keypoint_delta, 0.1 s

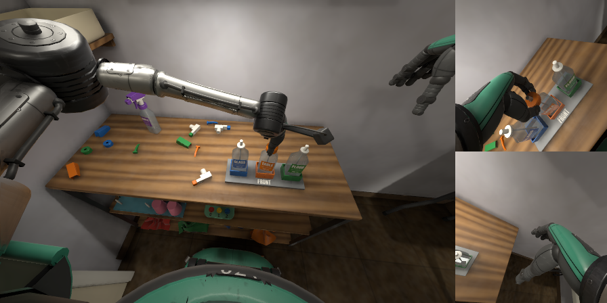R 395 188 309, 0 100 0, 28 0 96, 96, tips 15 -12 123, 21 106 124, 4 106 125, -13 107 122, -28 104 102. L 137 372 310, 0 100 0, -47 0 -88, 29, tips 16 -25 124, 23 -69 125, 6 -69 125, -9 -40 60, -21 -40 54. Base. Camera 543, -1 78 62, 100 1 0

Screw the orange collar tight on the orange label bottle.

R501500500t500500500 L500499500496501523504501478t499485496i499508498m500507498r500499498l500500498 B500500500
